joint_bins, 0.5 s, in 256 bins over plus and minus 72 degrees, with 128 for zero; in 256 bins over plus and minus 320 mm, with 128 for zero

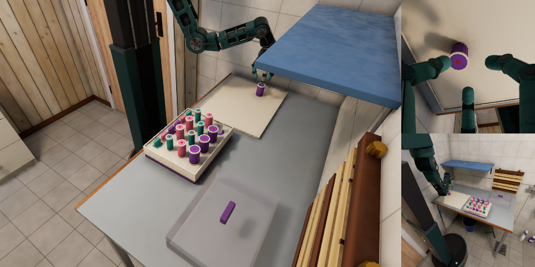R joints -29 20 93 15 -76 158, 475 250 956, 0 -1 -100, -61 -79 1, 53, tips 0 -35 152, 30 17 153, -30 17 152. Torso joints 794. Base. Camera 776 -705 1468, -41 60 -68, 81 59 4

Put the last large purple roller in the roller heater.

126 129 116 130 138 125 90 128 128 128 128 128 128 128 128 128 128 128 128 128
